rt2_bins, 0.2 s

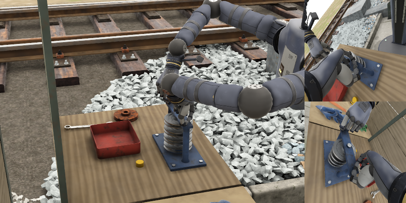R 533 -106 166, 0 0 -100, 47 88 0, 5, tips 19 32 107, 18 59 109, 7 45 63, -10 43 56, -22 42 51. L 498 78 167, 0 -1 -100, 46 89 -1, 5, tips 18 -32 106, 21 -59 109, 7 -45 63, -10 -43 56, -22 -42 51. Base. Camera 715 1505 929, -6 -90 -42, -100 7 -1

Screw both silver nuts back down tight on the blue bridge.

0 127 128 128 128 130 86 255 128 128 128 128 128 128 128 128 128 128 128 128 128 128 128 128 128 127 127 128 85 255 128 128 128 128 128 128 128 128 128 128 128 128 128 128 128 128 128 128
